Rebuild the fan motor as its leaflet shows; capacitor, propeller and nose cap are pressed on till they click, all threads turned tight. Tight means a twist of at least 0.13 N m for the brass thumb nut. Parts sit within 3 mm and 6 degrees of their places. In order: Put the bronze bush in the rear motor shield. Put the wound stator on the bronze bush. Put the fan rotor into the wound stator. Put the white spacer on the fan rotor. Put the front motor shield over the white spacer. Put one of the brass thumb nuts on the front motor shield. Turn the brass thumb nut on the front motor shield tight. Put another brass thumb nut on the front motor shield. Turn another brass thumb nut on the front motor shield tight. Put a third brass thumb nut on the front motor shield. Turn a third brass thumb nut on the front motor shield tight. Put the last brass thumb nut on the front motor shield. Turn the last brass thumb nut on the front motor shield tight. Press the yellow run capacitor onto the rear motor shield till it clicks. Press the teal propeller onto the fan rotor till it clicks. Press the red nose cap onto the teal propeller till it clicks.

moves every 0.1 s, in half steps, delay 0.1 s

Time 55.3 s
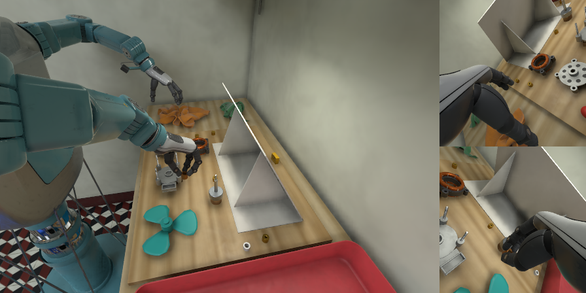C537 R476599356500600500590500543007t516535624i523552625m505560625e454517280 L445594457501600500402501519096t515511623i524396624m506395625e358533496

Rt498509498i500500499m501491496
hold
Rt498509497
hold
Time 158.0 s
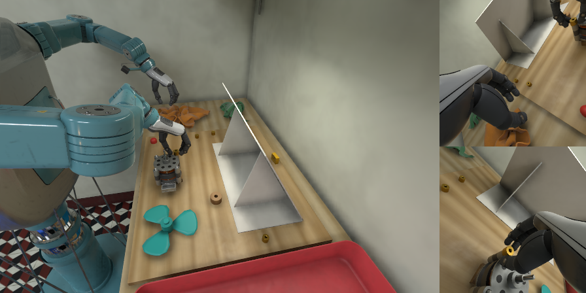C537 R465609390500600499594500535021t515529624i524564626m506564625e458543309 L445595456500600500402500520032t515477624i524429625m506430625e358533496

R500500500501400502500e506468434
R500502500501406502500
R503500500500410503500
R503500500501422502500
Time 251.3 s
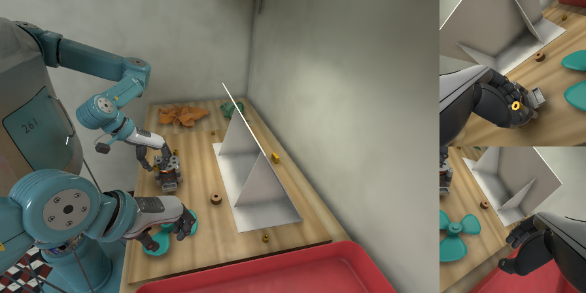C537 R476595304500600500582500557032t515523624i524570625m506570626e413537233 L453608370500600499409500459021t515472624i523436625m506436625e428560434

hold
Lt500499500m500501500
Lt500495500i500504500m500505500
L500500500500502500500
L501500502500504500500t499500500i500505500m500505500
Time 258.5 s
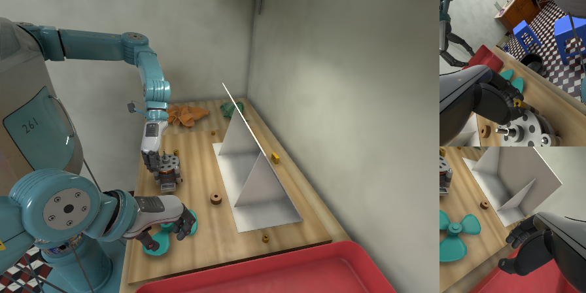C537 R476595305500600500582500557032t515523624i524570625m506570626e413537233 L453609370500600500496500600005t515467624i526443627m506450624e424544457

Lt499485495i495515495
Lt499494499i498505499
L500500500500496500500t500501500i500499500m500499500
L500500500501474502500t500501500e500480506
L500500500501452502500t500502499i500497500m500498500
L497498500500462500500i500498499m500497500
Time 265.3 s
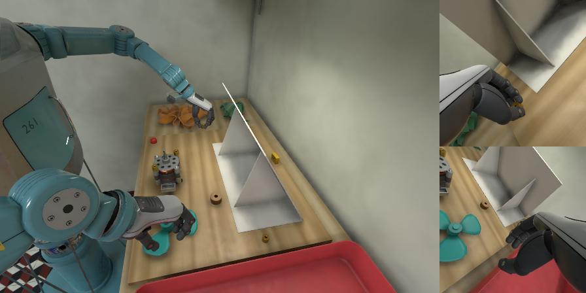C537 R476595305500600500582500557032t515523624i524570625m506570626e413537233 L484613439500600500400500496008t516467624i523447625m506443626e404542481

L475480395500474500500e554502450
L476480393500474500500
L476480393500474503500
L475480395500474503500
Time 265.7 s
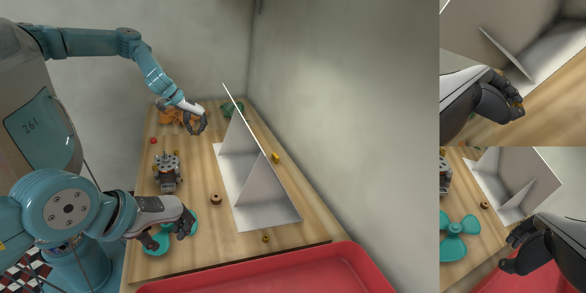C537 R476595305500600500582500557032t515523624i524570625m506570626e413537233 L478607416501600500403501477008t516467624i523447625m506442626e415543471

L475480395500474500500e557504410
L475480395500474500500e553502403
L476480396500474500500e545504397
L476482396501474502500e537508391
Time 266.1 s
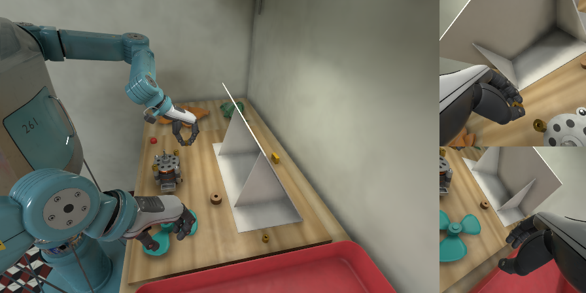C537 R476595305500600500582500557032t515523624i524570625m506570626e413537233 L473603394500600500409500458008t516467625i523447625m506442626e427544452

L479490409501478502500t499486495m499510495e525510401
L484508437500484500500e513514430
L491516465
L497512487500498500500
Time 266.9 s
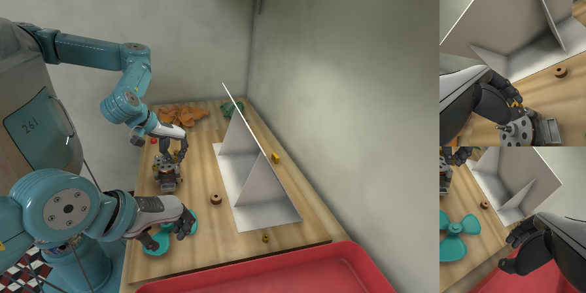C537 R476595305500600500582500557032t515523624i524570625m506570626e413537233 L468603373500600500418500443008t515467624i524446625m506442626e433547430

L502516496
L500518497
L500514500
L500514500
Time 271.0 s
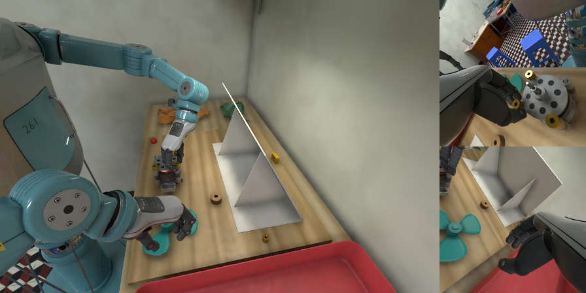C537 R476595305500600500582500557032t515523624i524570625m506570626e413537233 L468608373500600501534499594019t517472624i524439625m507437626e430549441

L499498498497412500500t499498500i500498500m500499500
L500500500498420501500e487458543
L500500500498426501500i500501501
L497500500498428501500e492490518
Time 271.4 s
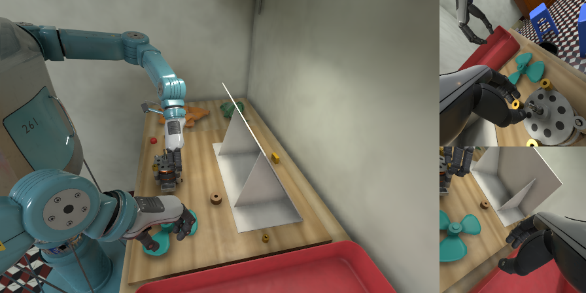C537 R476595305500600500582500557032t515523624i524570625m506570626e413537233 L468608373500600501471499596022t515471624i524435625m507435625e426543454

L497500500500428500500e489528512
L500500500500422500500
L504498499499416498500
L503498497499408498500
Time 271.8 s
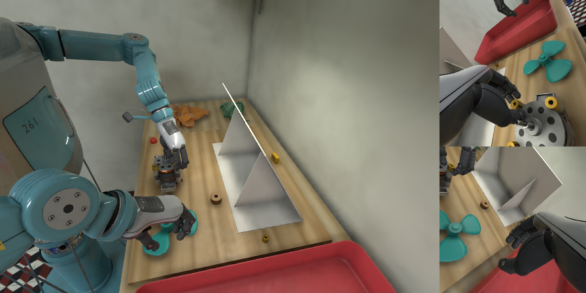C537 R476595305500600500582500557032t515523624i524570625m506570626e413537233 L467608373499600501425499566021t515471624i524435626m507435625e424545457

L503500500500402497500
L503500500502398499500e522532433
L502500499500398500500
L502500499502398499500
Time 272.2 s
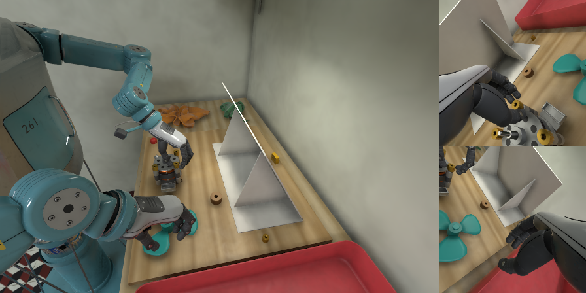C537 R476595305500600500582500557032t515523624i524570625m506570626e413537233 L468608373500600499400500500021t515471624i524435626m507435625e427552448

L500500500503398500500e514526406
L497502500501398502500e515504405
L497502500501398502500e513488409
L500500500503398503500e513472412
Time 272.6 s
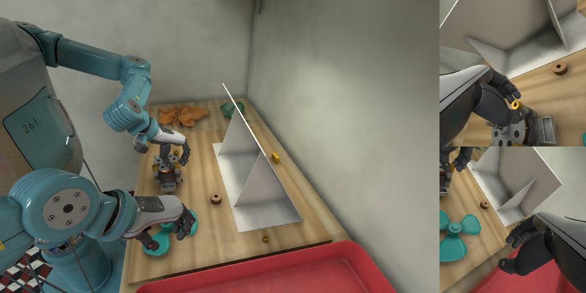C537 R476595305500600500582500557032t515523624i524570625m506570626e413537233 L468608373500600499427499432021t515471624i524435626m507435625e430557429

L500500500501400502500e513454414
L499498498502428499500e507462444
L500496500502468499500
hold
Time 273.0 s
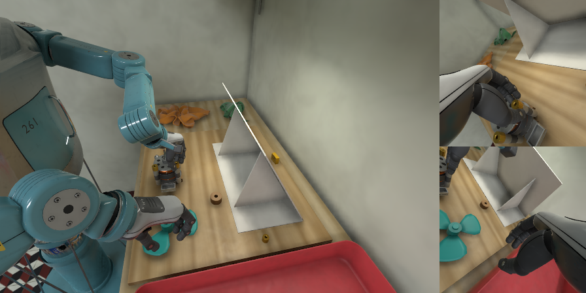C537 R476595304500600500582500557032t515523624i524570625m506570626e413537233 L468608373500600500478500402021t515471624i524435626m507435625e432550413

L500500500
Li500502500m500501500
L500502500500502500500t500496500i500506500m500505500
hold
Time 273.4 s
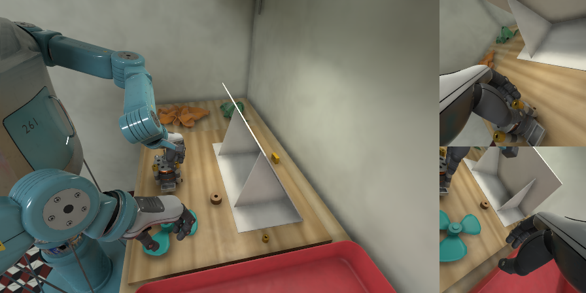C537 R476595305500600500582500557032t515523624i524570625m506570626e413537233 L468608373500600500479500402020t515471624i524436626m507436625e432550412

L500500500500504500500t500496500i500506500m500505500
Lt500496500i500506500m500505500
L500500500500504500500t500498500i500503500m500501500
Lt500496499i499503499m499502499
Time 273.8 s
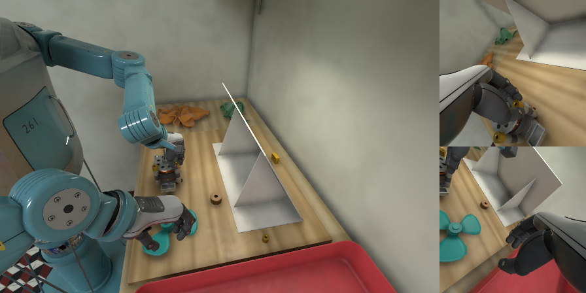C537 R476595305500600500582500557032t515523624i524570625m506570626e413537233 L468608373500600500476500403011t515467625i524442626m507440626e432550413

L500500500500502500500t500491497i499504497m499504497
L500500500500502500500t501487496i498506497m499507497
L500500500500502500500t501491497i499505498m500505498
L500500500500504500500
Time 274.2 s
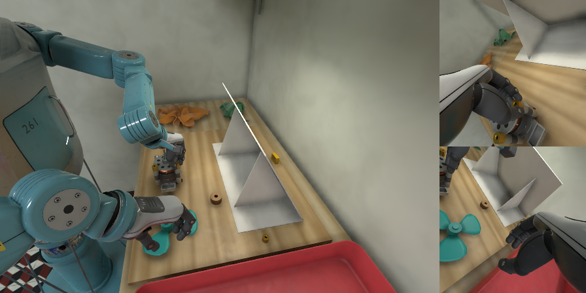C537 R476595304500600500582500557032t515523624i524570625m506570626e413537233 L468608373500600500475500403009t515466624i524443625m506441625e432550413

L500500500500536500500
L500500500498578501500
L500500500498604501500i499506498m500505498e500496582
L500500500500610500500t500490497
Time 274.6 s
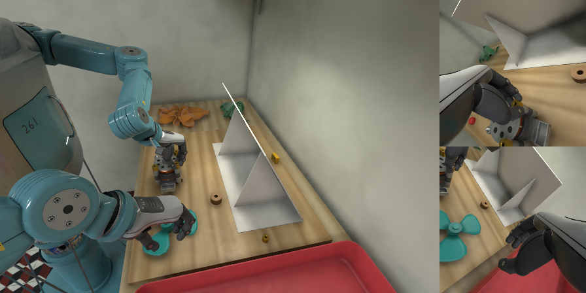C537 R476595305500600500582500557032t515523624i524570625m506570626e413537233 L468608373500600500441500420009t516466624i524443625m506441625e433548419

L502500499500610500500t500488497i499506498m500506498
L502500499500610500500t500488496
L502500499500610500500t500487496
L502500499498610501500
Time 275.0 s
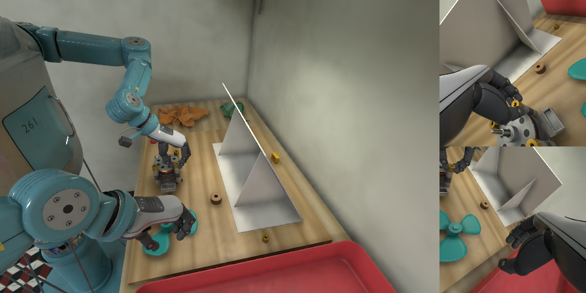C537 R476595305500600500582500557032t515523624i524570625m506570626e413537233 L468608373500600501401500489009t515466624i524444625m507442625e431545439

L502500499498608501500e477470571
L500500500498604501500
L502500499498594501500
L502500499498576501500
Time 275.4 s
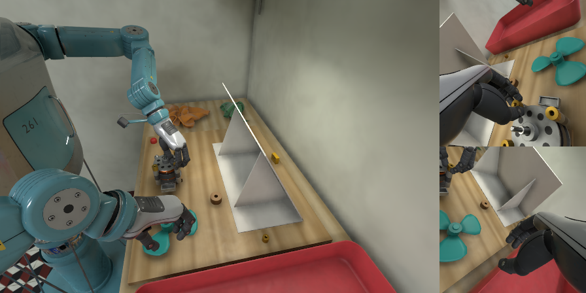C537 R476595305500600500582500557032t515523624i524570625m506570626e413537233 L468608373500600501422499562009t515466624i524444625m507442625e427539453

L502500499498564501500
L504500499500560500500
L504500499499560498500e500530497
L503498497499564498500e497566497
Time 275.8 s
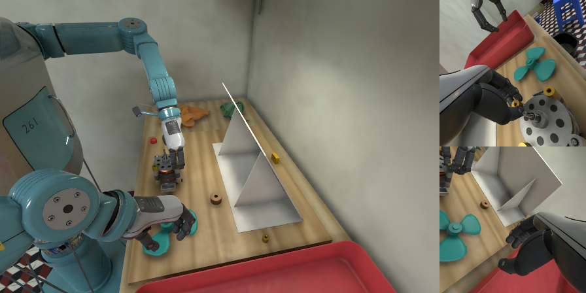C537 R476595305501600500582500557032t515523624i524570625m506570626e413537233 L468608373500600501460499592009t516467624i524444625m507442625e427533454

L503500497500566500500e497578487
L503500497500574500500e506570461
L502500499500592500500
L502500499500606500500
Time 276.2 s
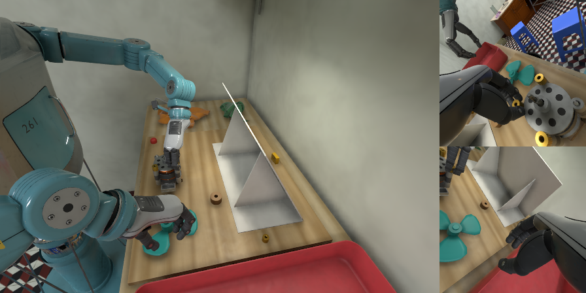C537 R476595305501600500582500557032t515523624i524570625m506570626e413537233 L468608373500600500511500599009t517467624i524443625m507443625e427547451

L502500499501612502500
L500500497501592502500
L499498496500550500500
hold
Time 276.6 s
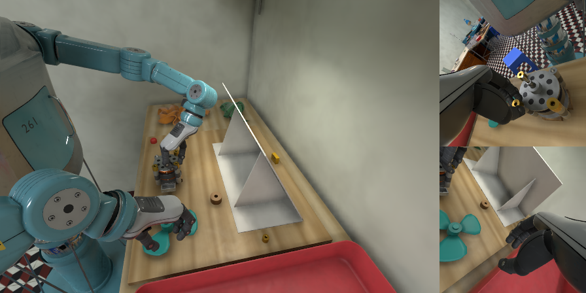C537 R476595304500600500582500557032t515523624i524570625m506570626e413537233 L468608373500600499572500569009t517466624i525443625m507442625e432550429

hold
hold
Lt499493498i499504499m500503499
L500500497503498500500t500499500i500501500m500501500
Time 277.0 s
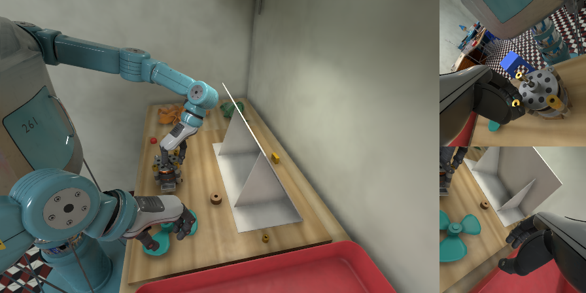C537 R476595305500600500582500557032t515523624i524570625m506570626e413537233 L468608373500600499574500567009t517466624i525443625m507442625e432550427

Lt500501500i500499500m500499500
L499500498501490502500t500501500i500498500m500498500
L500500500501456502500t499502500i500498500m500497500e494502553
L501502502501420502500t499502500i500497500m500496500
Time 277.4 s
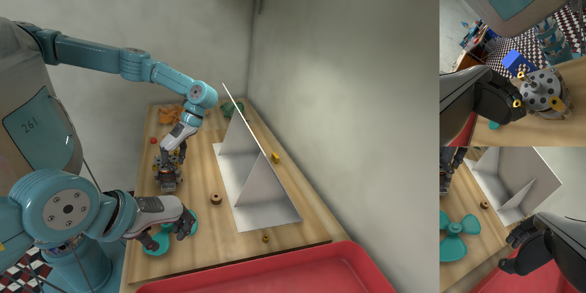C537 R476595304500600500582500557032t515523624i524570625m506570626e413537233 L468608373500600500569500572013t518469625i525441626m507441625e432550428

L500500503500402500500t499503499i500496499m500496499e474498607
L498500501500400500500
L498500501498406501500t500501500i500497500m500497500
L498500501498414501500t499499500i499498500e482466555
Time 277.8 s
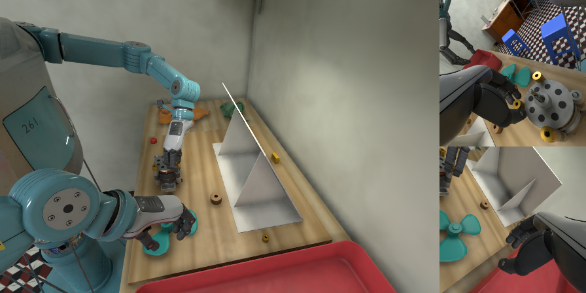C537 R476595305500600500582500557032t515523624i524570625m506570626e413537233 L468608373500600501498499600021t517472624i525437625m507437625e427548451

L498500501499420498500e487466540
L500498500499426498500
L499500498498428501500t499500500
L499500498498424501500
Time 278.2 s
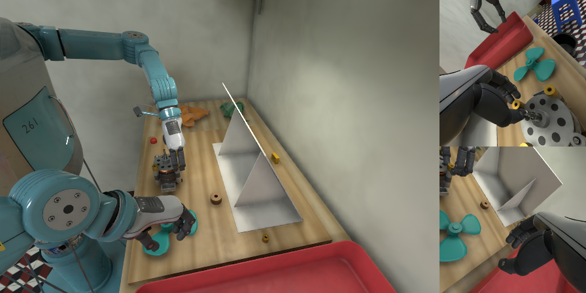C537 R476595305500600500582500557032t515523624i524570625m506570626e413537233 L468608373500600501451499587021t516471624i524436625m507435625e425543456

L500500500500416500500
L503498500500408500500
L503500500500402500500
L502500499500400497500
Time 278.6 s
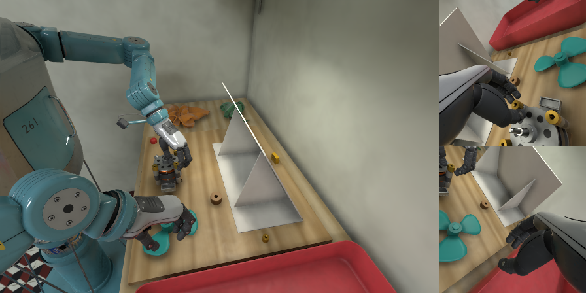C537 R476595305500600500582500557032t515523624i524570625m506570626e413537233 L468608373499600500409499542021t515471624i524435625m507435625e425547454

L502500499502398499500
L500500500502398499500e520528413
L500500500501398502500
L500500500501398502500e515510407
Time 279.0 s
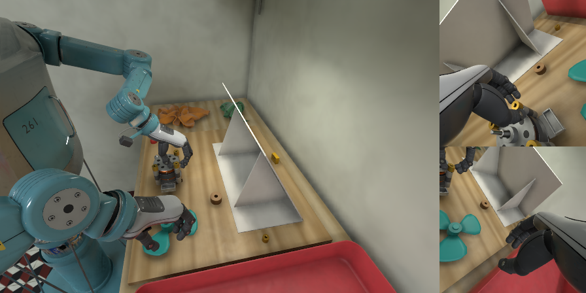C537 R476595305500600500582500557032t515523624i524570625m506570626e413537233 L468608373500600499405500469021t515471624i524435625m507435625e429555440

L498502501501398502500e513494409
L498500501503398500500e510484411
L497500500503398503500e510466414
L499500498501418502500e507462432
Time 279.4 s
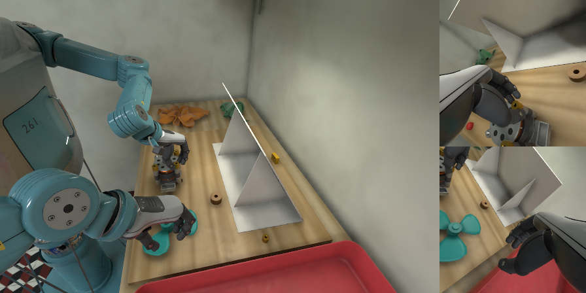C537 R476595305500600500582500557032t515523624i524570625m506570626e413537233 L468608373500600499452499412021t515471624i524435625m507435625e431555421

L500498500502456499500
hold
hold
hold
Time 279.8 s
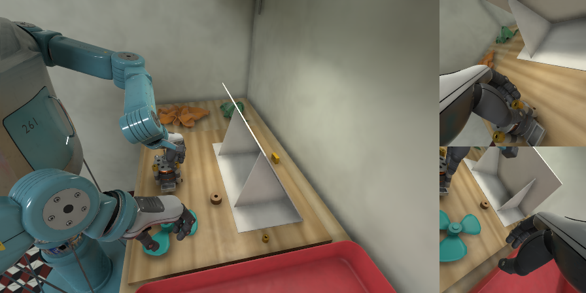C537 R476595305500600500582500557032t515523624i524570625m506570626e413537233 L468608373500600500479500402021t515471624i524435625m507435625e432550413

L500500500500502500500t500496500i500504500m500505500
L500500500
L500500500500504500500t500496500
Lt500496500i500504500m500505500
L500500500500502500500t500501500i500504500m499500500
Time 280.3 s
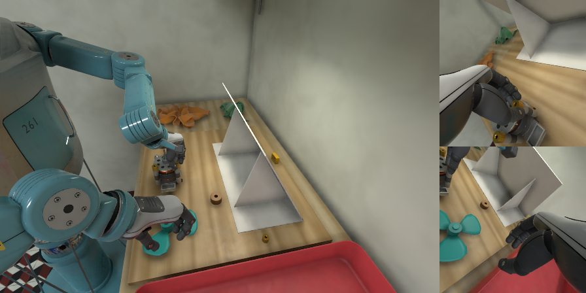C537 R476595305500600500582500557032t515523624i524570625m506570626e413537233 L468608373500600500478500403014t515468624i524439625m507439625e432550413

L500500500500502500500
L502500499500504500500i500504500
Lt500494499i499501500m500504499
L500500500500502500500t500490498i499503499m500506498
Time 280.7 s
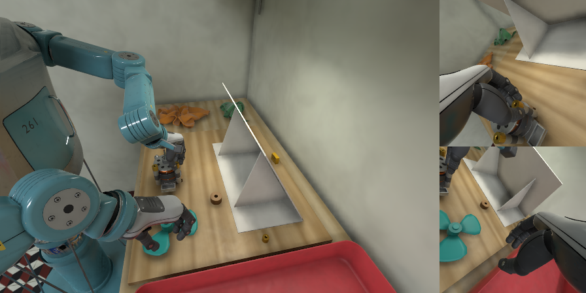C537 R476595305500600500582500557032t515523624i524570625m506570626e413537233 L468608373500600500476500403013t515469624i524442625m506439626e432550413

L500500500500510500500
L500500500500548500500t500491498m500506498e506484534
L500502500500588500500e505488567
L500502500500608500500t500492497i499504498e498496586
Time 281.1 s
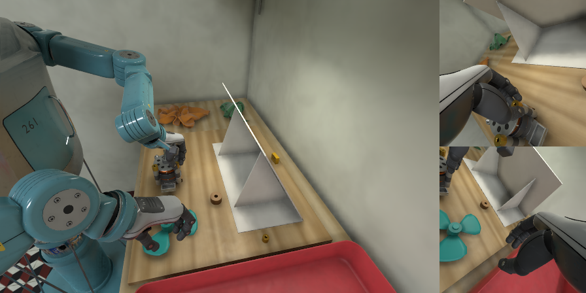C537 R476595304500600500582500557032t515523624i524570625m506570626e413537233 L468608373500600500461500408010t516466624i524442625m506440625e433549416

L501500502498610501500t500490496
L501500502500610500500t500488496i499504498m500506497
L501500502500610500500
L501500502500612500500
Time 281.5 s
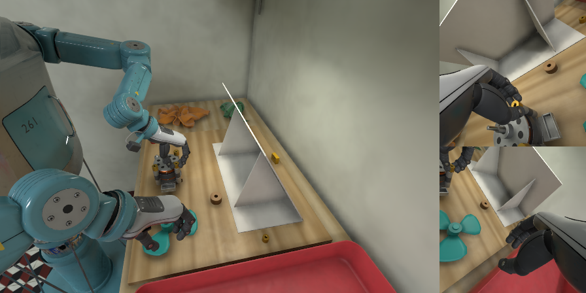C537 R476595305500600500582500557032t515523624i524570625m506570626e413537233 L468608373500600500406500465009t516466624i523443624m506441625e432546435

L501500502498612501500
L503500500498608501500e477468568
L501500502498602501500
L503500500498586501500
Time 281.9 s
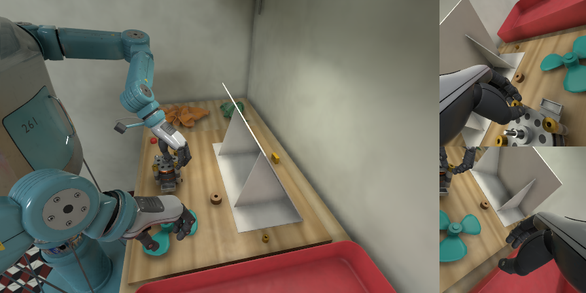C537 R476595305500600500582500557032t515523624i524570625m506570626e413537233 L468608373499600501410499544009t517466624i523443624m507441625e427540452

L503500500497570500500
L506500500497562500500
L506500500500560500500
L506498498500560500500
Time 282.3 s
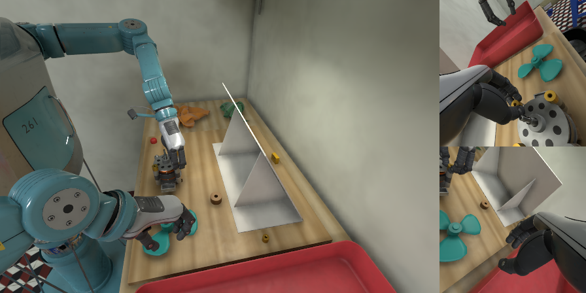C537 R476595305501600500582500557032t515523624i524570625m506570626e413537233 L468608373500600501448499586009t517466624i523443624m507441625e427534454

L506500498498562501500t497488496m499506498e499566493
L506500498498564501500e498580483
L504500499500576500500e504572459
L503500497500594500500
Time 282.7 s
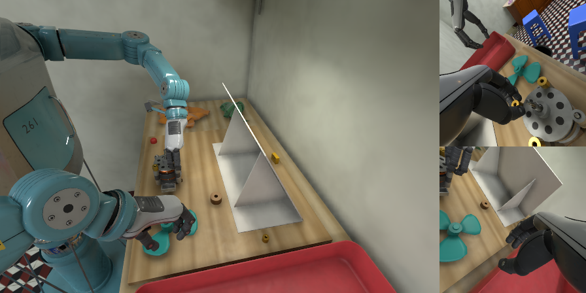C537 R476595305500600500582500557032t515523624i524570625m506570626e413537233 L468608373500600501492499600009t517466624i524443624m506442625e427544452

L503500497498606501500
L502500496498610501500
L500498494498584501500
L500498494501540502500
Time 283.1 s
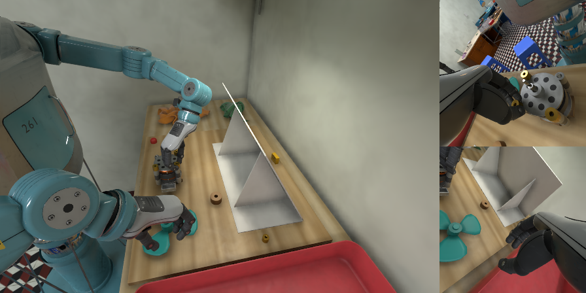C537 R476595305500600500582500557032t515523624i524570625m506570626e413537233 L468608374501600500561500579009t517466624i524442625m506442625e431550433

hold
Lt495488496
Lt496489496i500504499
Lt498495499i500502500m500503499
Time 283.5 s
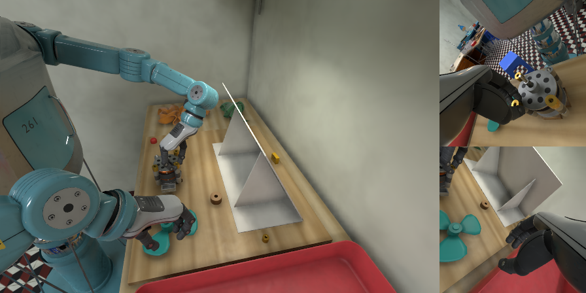C537 R476595305500600500582500557032t515523624i524570625m506570626e413537233 L468608373500600500575500567009t517466624i524442625m506441625e432550427

L502500496500498500500t501500500i499500500m500501500
L502500496500496500500t500501500i499499500m500499500
Lt500502500i500498500m500498500
L502500499501472502500t499502500i500498500m500497500
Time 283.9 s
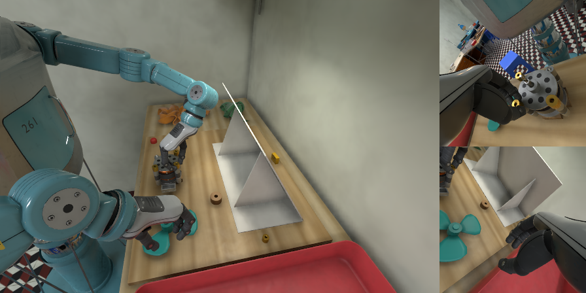C537 R476595305501600500582500557032t515523624i524570625m506570626e413537233 L468608373501600500574499567012t519467624i524441625m506441626e432550427

L502500499501432502500t499502500i500498500m500497500e486502581
L498500501498406501500t499501499i500498499
L498500501498398501500
L500498500498404501500t499500500i500499500m500498500e472484583
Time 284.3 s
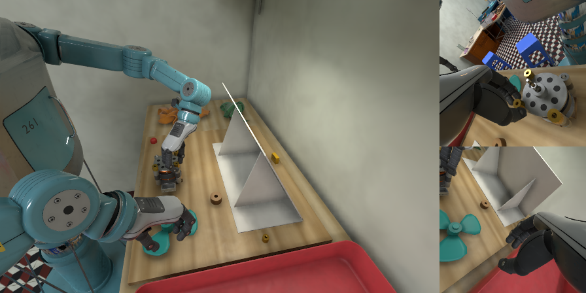C537 R476595305500600500582500557032t515523624i524570625m506570626e413537233 L468608373501600501540499591017t518470624i524438625m506438625e430550440

L499498498497414500500i500499501
L499500498497420500500i500499501
L497500500498424501500t499500500
L500500500500426500500e493486519
